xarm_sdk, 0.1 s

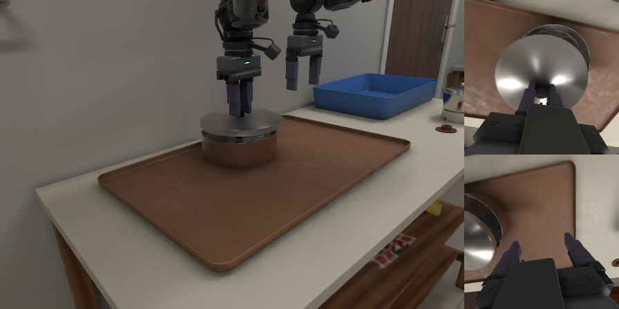R 260 -185 160, 1 0 -100, 0 -100 0, 90. L 273 42 130, 0 0 -100, 0 -100 0, 27. Base. Camera -276 576 326, 69 -62 -37, -68 -73 -4
right.set_servo_cartesian([260.2, -184.8, 160.1, -179.8, -0.4, -0.1])
right.set_gripper_position(810)
left.set_servo_cartesian([273.4, 42.3, 130.3, 179.9, 0.0, 0.0])
left.set_gripper_position(241)
base.move(0.0, 0.0, 0.0)

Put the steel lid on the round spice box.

right.set_servo_cartesian([258.4, -191.3, 160.9, -180.0, -0.3, -0.1])
left.set_servo_cartesian([294.1, 27.3, 132.7, 179.8, -0.1, 0.0])
left.set_gripper_position(141)
base.move(-0.1, 0.0, 0.0)
